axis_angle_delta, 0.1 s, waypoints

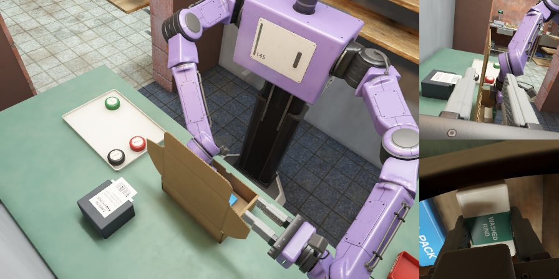R 518 14 30, -1 0 -100, -8 -100 0, 52. L 612 232 292, -7 -100 0, -100 7 0, 35. Base. Camera 943 289 886, -54 -33 -77, -62 78 10

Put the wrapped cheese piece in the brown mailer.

right position: 0.0 0.0 -0.9; rotation: 0.22 -0.31 0.92 0.3; gripper: 4.9
left position: -0.1 0.0 0.1; rotation: 0.57 -0.77 -0.29 0.6
base: 0.0 0.0 0.1
